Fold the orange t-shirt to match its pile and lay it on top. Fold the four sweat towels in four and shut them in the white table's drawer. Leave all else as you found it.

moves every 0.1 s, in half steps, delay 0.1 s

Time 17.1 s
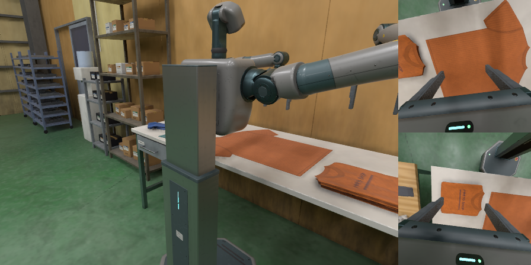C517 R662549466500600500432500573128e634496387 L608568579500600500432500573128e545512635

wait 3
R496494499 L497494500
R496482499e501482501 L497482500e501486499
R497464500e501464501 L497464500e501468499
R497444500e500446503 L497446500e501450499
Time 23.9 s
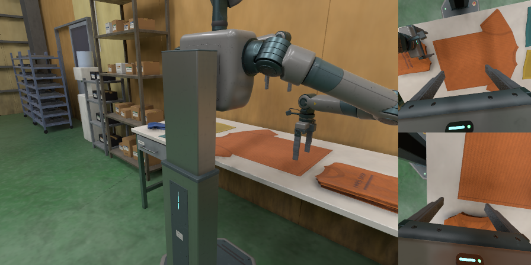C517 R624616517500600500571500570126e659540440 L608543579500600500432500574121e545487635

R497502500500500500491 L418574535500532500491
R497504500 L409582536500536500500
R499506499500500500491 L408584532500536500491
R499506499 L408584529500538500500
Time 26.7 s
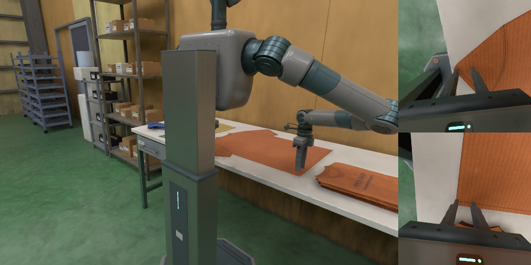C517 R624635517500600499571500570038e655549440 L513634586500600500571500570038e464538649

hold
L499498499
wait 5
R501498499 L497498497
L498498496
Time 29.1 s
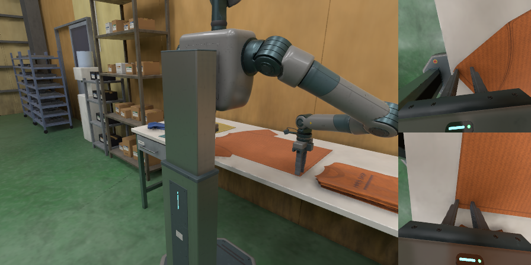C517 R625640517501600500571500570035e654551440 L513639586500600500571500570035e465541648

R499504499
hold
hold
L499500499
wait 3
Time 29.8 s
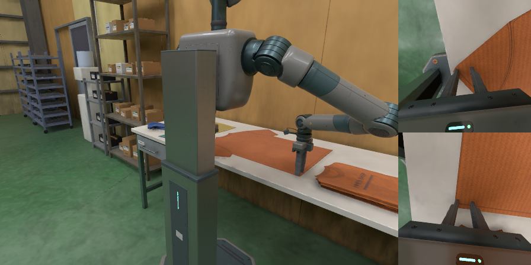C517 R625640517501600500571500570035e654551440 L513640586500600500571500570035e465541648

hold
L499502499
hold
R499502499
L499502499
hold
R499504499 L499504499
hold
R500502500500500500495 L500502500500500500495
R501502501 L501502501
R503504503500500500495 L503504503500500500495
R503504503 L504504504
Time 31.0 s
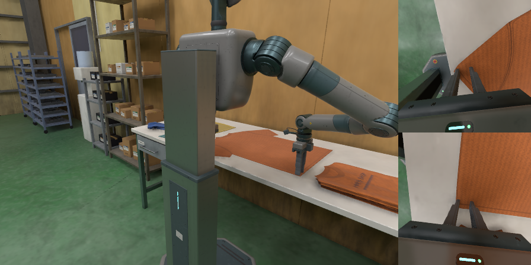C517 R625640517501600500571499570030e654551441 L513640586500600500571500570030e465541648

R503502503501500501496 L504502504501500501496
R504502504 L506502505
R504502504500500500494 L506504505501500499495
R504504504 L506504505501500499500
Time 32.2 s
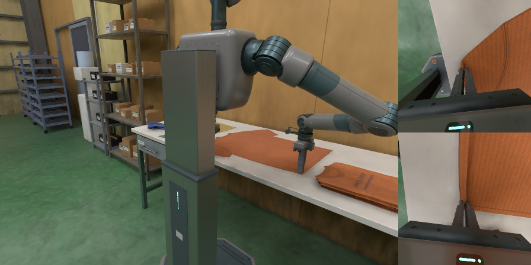C517 R627640519500600500571500570006e655551442 L515640588500600500571500570005e466540648

hold
R500504500500500500490 L501504501
hold
R499502499
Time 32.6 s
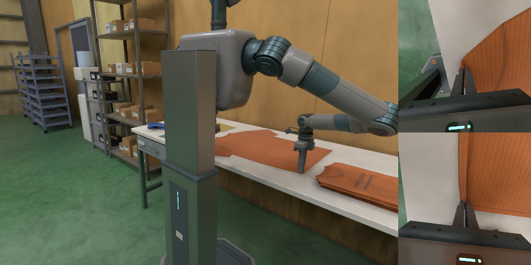C517 R628640520500600500571499570005e655551442 L515640588500600500571500570005e466540649

L501502501
hold
R499504499
L501504501
hold
hold
R499502499
hold
R499504499
L500502500
hold
hold
R499502499 L500504500
hold
hold
R499504499
hold
hold
hold
L500502500
R499502499
hold
L500504500
R499504499
hold
hold
hold
R499502499
hold
R499504499
L500502500
hold
R499502499
L500504500
R499504499
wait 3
R499502499
hold
R499504499
hold
L500502500
R499502499
hold
R499504499 L500504500
hold
hold
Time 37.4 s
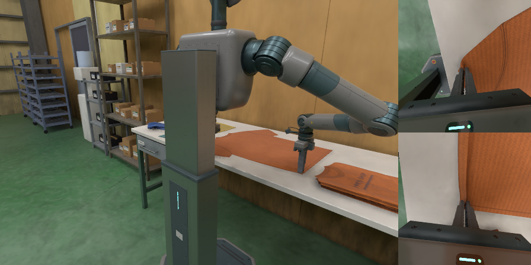C517 R628640520500600500571499570005e655551442 L516640588500600500571500570005e466540648

R500498500499500501500 L501488501
R501492501497500503500 L504472504
R503486503496500504500 L507456507499500501500
R504482504496500504500 L509446508
R504478504495500506500 L512442511497500503500
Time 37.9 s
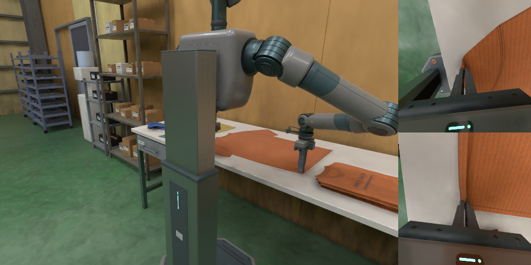C517 R628639520499600499571501570005e655551443 L516637589500600500571500570005e466538649

R506478505495500506500 L515442516
R507478507495500506500 L521442522497500503500
R509480508495500506500 L525442526
R510480510495500506500 L529442527497500503500
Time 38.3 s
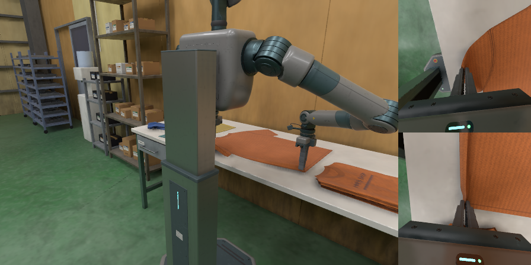C517 R629636521496600496571506570005e656549445 L519627592498600498571502570005e466531651

R510482512493500507500 L532442530497500503500
R512482511492500506500 L535444533e519448515
R513482512492500506500 L537446534497500503500e520450513
R513482512492500506500 L538446535497500503500
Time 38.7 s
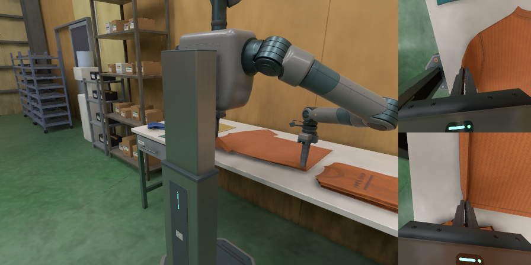C517 R631633523492599492571511570005e658547448 L524617597497600497571505570005e467524654

R513484512493500507500 L538446538497500503500
R513482512493500507500 L540444540497500503500
R512484511493500507500 L541444541497500503500
R513482512493500507500 L545444542496500504500
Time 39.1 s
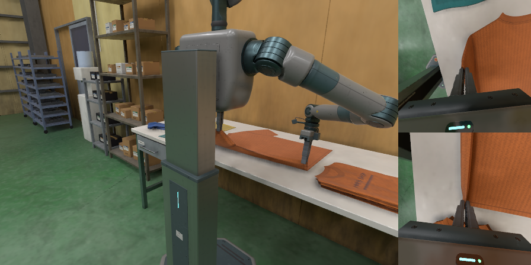C517 R634630526487598488570518569005e659546453 L532607605495600495571507570005e470514656

R515484514492500509500 L548446545
R516484515492500509500 L551450551497500503500
R516486515492500509500 L556456555497500503500
R516488518492500506500 L559466557497500503500
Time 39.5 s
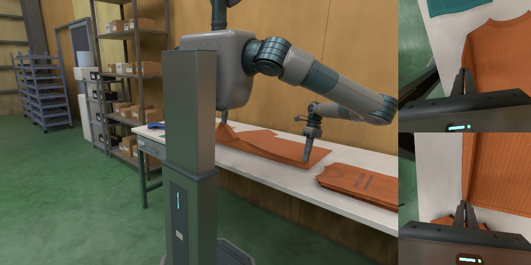C517 R636628528483597483569524568005e660545457 L539599612493600493571510570005e473509657

R516490518492500506500 L563476561497500503500e547478503
R518496516490500507500 L563490561499500504500
R518500516492500509500 L564502563499500504500
R518504516492500509500 L562516560497500503500
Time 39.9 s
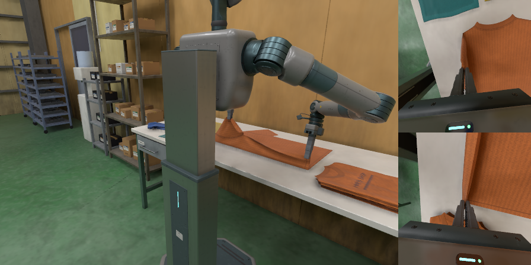C517 R639626531479595479568530567005e660545462 L550595622491599491571513570005e479506657

R518506516493500507500 L559528557497500503500
R513508515493500507500 L554538553497500503500
R513510512493500507500 L551544551
R512510511492500509500 L548548545499500501500
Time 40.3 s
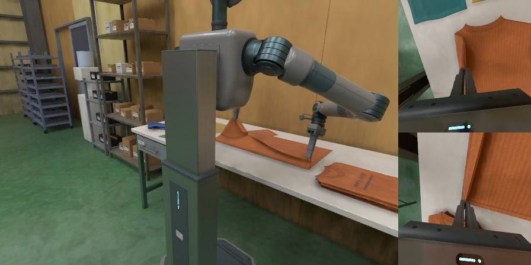C517 R642627534474593474567536565005e660545468 L560599632488599489570517569005e488508657

R512510511492500509500 L544548541499500501500
R509510511493500507500 L541548538497500503500e558528488
R510512510492500506500 L537548537e555524488
R510512510492500506500 L537548537499500501500
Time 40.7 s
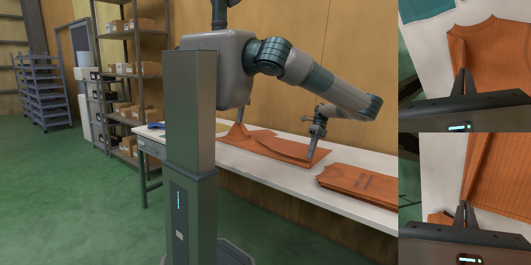C517 R644629537469590470564543563005e658546474 L568607640486598487570519569005e497513655

R510510510493500507500 L537548534499500501500
R510510510495500506500 L534548534499500501500
R510510510495500506500 L531548531499500501500
R509512508493500504500 L529548527499500501500
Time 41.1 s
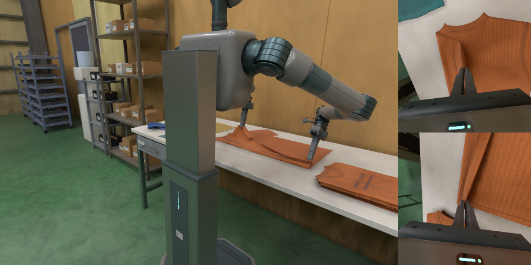C517 R646631538465588466563548561005e657548480 L575616647485598485570522568005e506518653

R507512507495500506500 L526550525499500501500
R506512505495498506500 L523550522499500501500
R506512505495500506500 L518550519
R504512504493500504500 L516548515499500501500
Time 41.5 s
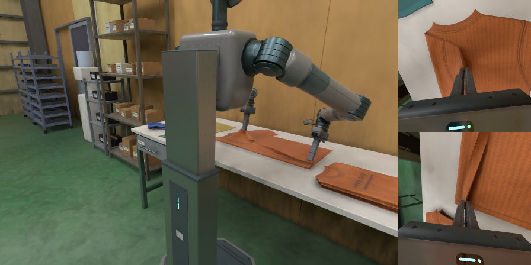C517 R648634540462585463560553559005e655549487 L580626652483597483569524568005e515526648

R503512503494500503500 L510548512
R501512501496500504500 L507546507
R500512500 L503542503501500501500
R500508500497500503500 L501528501
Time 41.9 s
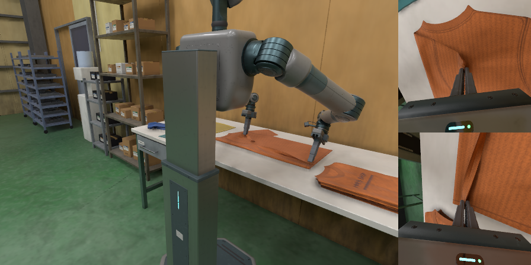C517 R649637541460582460559557558005e653550491 L582634654482597482569525568005e520532645

R499502499
hold
hold
L499498499500500500500
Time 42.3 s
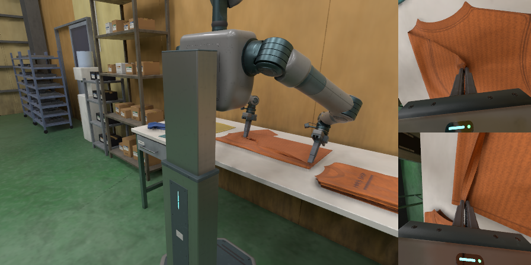C517 R649637541459582459558558557005e652551492 L583637654482597483569525568005e521533644

hold
hold
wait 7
R499498499500500500513 L499498499500500500512
R503496503 L501496501
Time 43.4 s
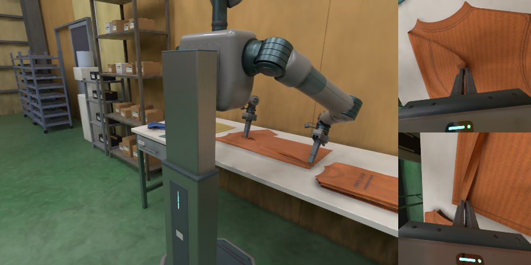C517 R649637541459582459558558557005e652551492 L583637654482597482569525568005e522533644

R507494507500500500513 L506494505500500500519e524498489
R510494510 L510494510
R512496511 L512494511
R512492511 L512494511
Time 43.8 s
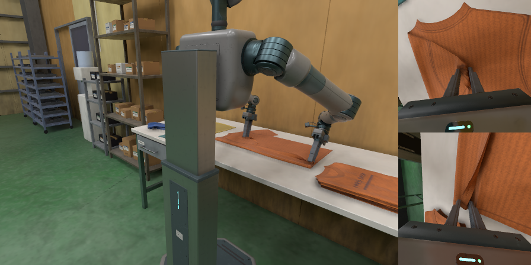C517 R650637542459582459558558557026e652550494 L583637655482597482569526568026e523533643

R512490511 L512492511
R516490515503500497500 L516492515501500499500
R521492522505500494504 L522492520503500497504
R531492531510500493500 L529492527504500496500
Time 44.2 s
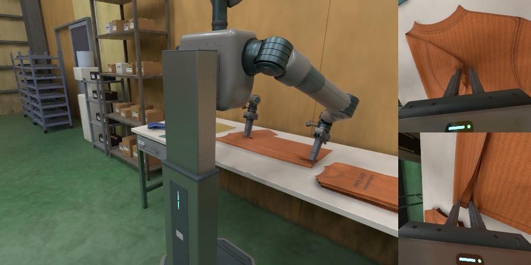C517 R653635545459582460559557557026e651548498 L587636658482597482569525568028e528533641

R535490536514500488503 L531490531507500493500
R535484536518500484500 L526484527508500491500
R534480531519500480500 L516478518510500490504
R528474526522500477500 L507474510510500490500
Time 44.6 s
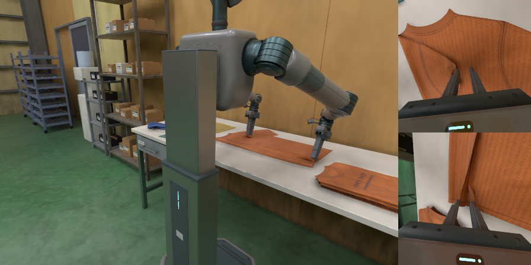C517 R659634551465588466562548561032e653545497 L592634663486598485570520569034e530532640

R522472523522500477503 L504472504510500490500
R520470519523500478500 L503470503510500490500
R518470516523500478500 L503468503510500490500
R513470512523500478500 L500466503510500490500e475472521
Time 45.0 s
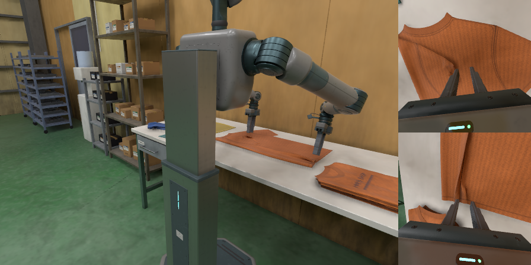C517 R663630555477594477567533566035e657543491 L593631664491599491571513569034e526529643

R509468511523500478500 L500466500508500491500
R506468508523500478500 L500464500508500491500
R504466504522500479500 L499466499508500491500
R501470501518500481500 L499470499507500493500
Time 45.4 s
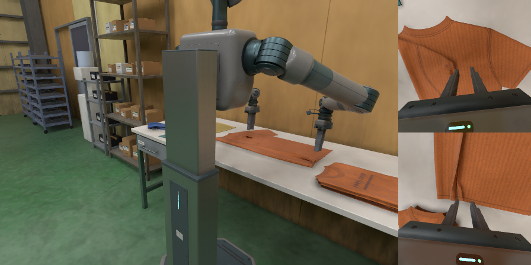C517 R666624557491599491571512570035e661539479 L593625665497600497571505570034e518523648

R500476500515500484500 L500474497505500494500
R497484500510500490500 L499484499
R499492499
L499496499
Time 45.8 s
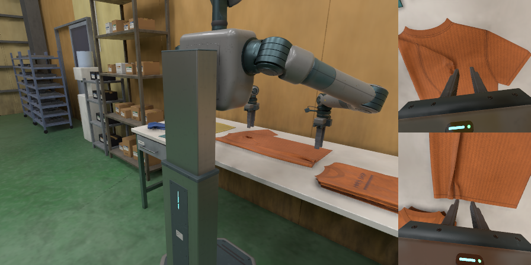C517 R666621557500600500571500570035e662538473 L593621665500600500572500570034e516521649

hold
hold
hold
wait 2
L496496499
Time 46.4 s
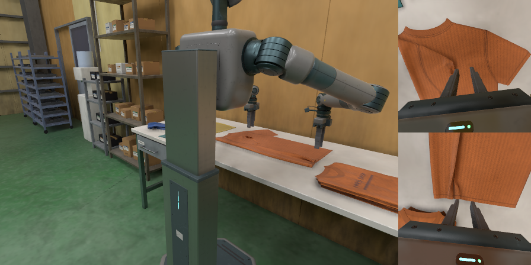C517 R666621557500600500571500570035e662538473 L593621665500600500571500570034e516521649

hold
hold
hold
hold
B505500500
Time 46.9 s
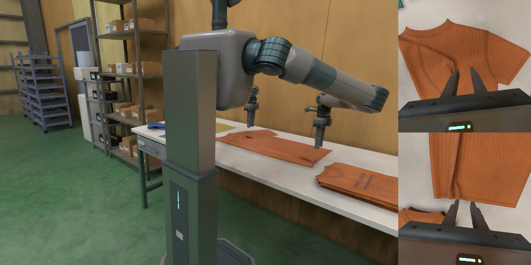C517 R666621557500600500571500570035e662538473 L593620665500600500571500570034e515520649

B513500500
B523500500
B532500500
B539501500
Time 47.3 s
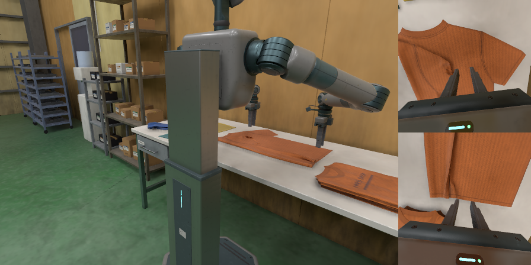C517 R670620561500600500571500570035e666538477 L597620669500600500571500570034e519521653

B544501501
B547501501
B548500500
B546501500
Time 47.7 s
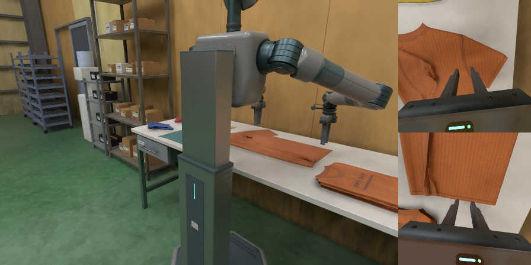C517 R684621575500600500571500570035e679538490 L611621683500600500571501570034e532521665

B543501500
B538501500
B531500500
B522500500
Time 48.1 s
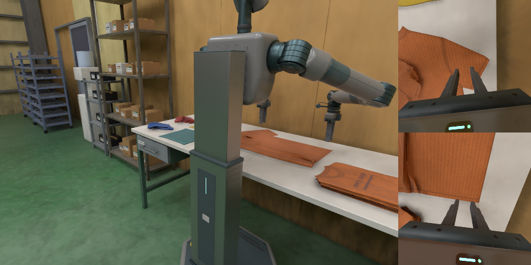C517 R697621588500600500571500570035e692538502 L624621695500600499571501570034e545520678

B513500500
hold
hold
hold
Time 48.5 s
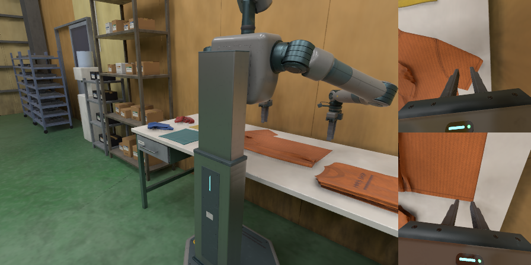C517 R700621591500600500571500570035e697538506 L627620698500600500571501570034e549520683

hold
hold
hold
hold
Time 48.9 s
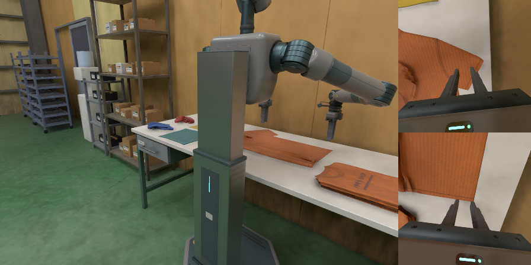C517 R700621591500600500571500570035e696538507 L627621698500600500571501570034e550520682

hold
L497496497
hold
hold
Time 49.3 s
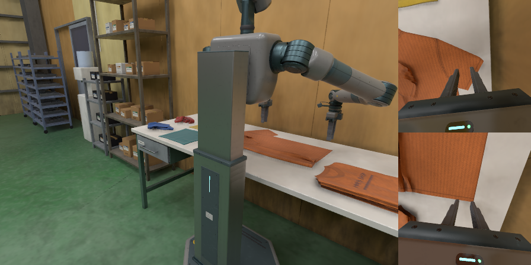C517 R700621591500600500571500570035e696538507 L627620698500600500571500570034e550520682

R503506503 L507506507
R504514507500500500495 L518514516500500500496
R507526510 L525526526
R509534514 L531534529500500500496
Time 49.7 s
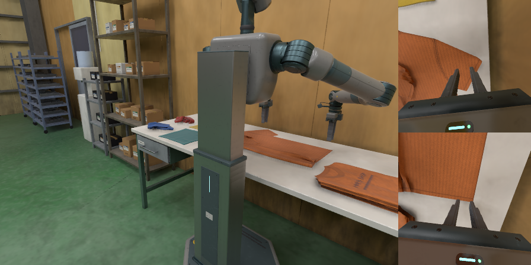C517 R701622591500600500571500570030e696539507 L629622700500600499571501570030e551521682

R509542511 L529542530
R507546510 L528546529
R503550506 L521552522
R502552504 L518554516
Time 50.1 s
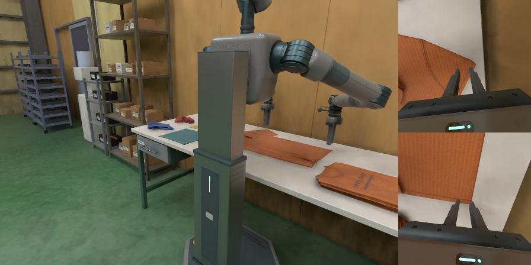C517 R703631594500600500571500570030e694543511 L635631706499600499571501570028e563530674

R500550500 L510550510
R500540500 L506540505
R499526499 L501524501
hold
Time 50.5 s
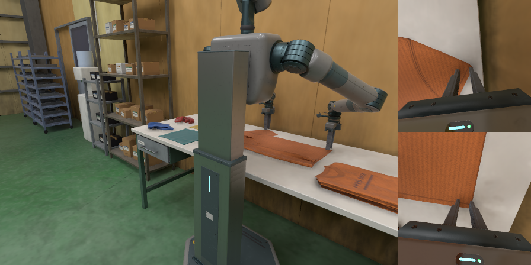C517 R703638594500600499571500570030e692546513 L637638707499600499571501570028e568535669

hold
hold
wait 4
L496496499501500499500
hold
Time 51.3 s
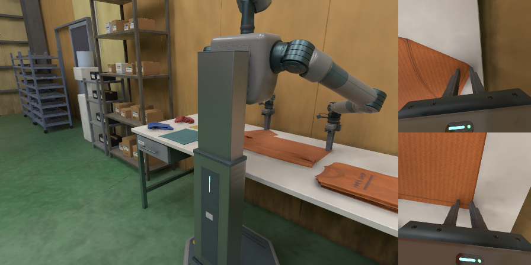C517 R703639594500600500571500570030e692546513 L637639707500600499571501570028e569536668

hold
hold
hold
R499502499 L497502494
R499508499 L496506496
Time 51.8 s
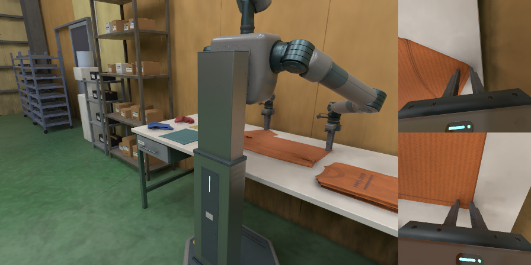C517 R703639594500600500571500570030e692546513 L637639708500600500571500570028e568536669

R499510499 L496510496
R499508499500500500497 L497508497
R499508499 L497506497
R499506499
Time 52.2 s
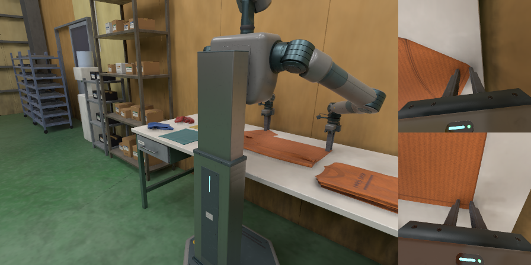C517 R703640594500600500571500570027e691547513 L637640707500600500571500570029e569537668

L497504497
hold
hold
R497504500500502500495 L497504497500500500493
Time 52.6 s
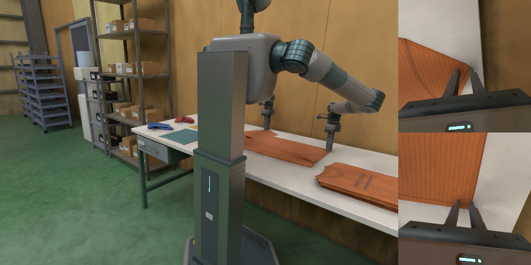C517 R703640594500600500571500570027e691547513 L637640707500600500571500570029e570537667

R497504497 L496504496
R496504496501500499493 L494502495500500500496
R494504495 L491502492
R493504493500500500495 L491502492500500500494
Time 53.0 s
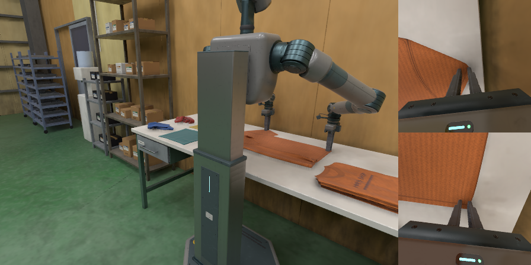C517 R703640594500600500571500570017e691547513 L637640707500600500571500570018e569537668

R491504492 L490504490
R491504492500500500496 L491504492500500500497
R491504492 L490502493
R493504493500500500497 L490502493499500501497
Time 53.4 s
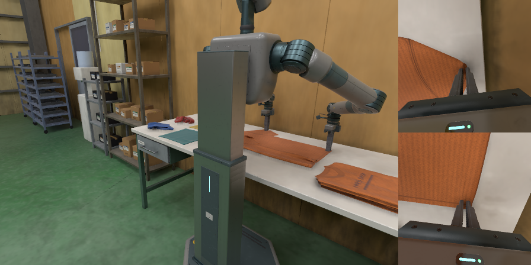C517 R702640593500600500571500570008e692547512 L636640706501600500571499570009e567537669

R493504493 L488504492
R493504493 L491504492499500501495
R493504493 L491504492
hold
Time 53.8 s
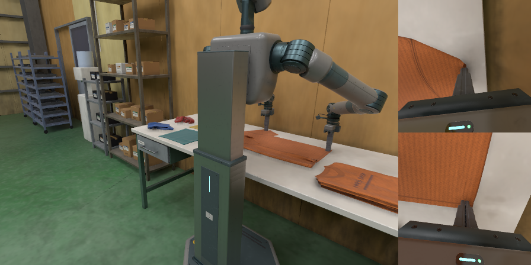C517 R701640592500600500571500570001e692547511 L635640706500600500571500570000e566536670

hold
L494502497
hold
R496506496 L494504497
hold
R496504496
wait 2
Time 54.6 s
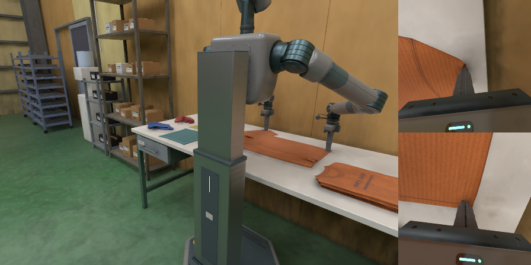C517 R701640592500600500571500570001e692547511 L635640705500600500571500570000e565536670

hold
hold
hold
hold
hold
hold
L494506497
R497506497
L494504497
R497504497
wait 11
R497506497
L494506497
R497504497
L494504497
hold
hold
hold
hold
hold
hold
hold
hold
R497506497
hold
R497504497
hold
L497506497
hold
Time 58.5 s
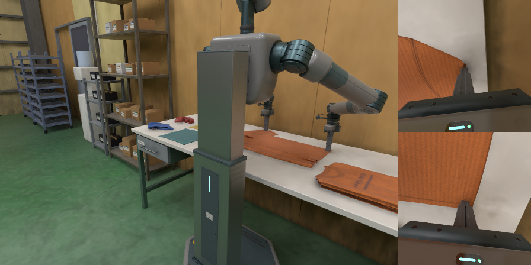C517 R701640592500600500571500570001e692547511 L634640705500600500571500570000e565536671

hold
L494504497
hold
hold
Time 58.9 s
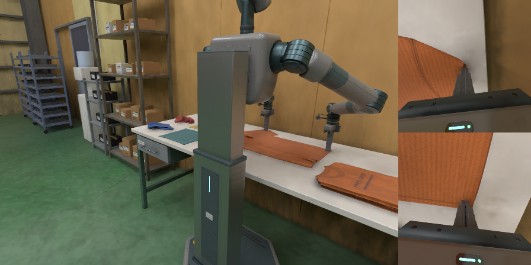C517 R701640592500600500571500570001e692547511 L635640705500600500571500570000e565536670

hold
R497498497 L493494496
R496490496 L491486495
R496484496 L493474493
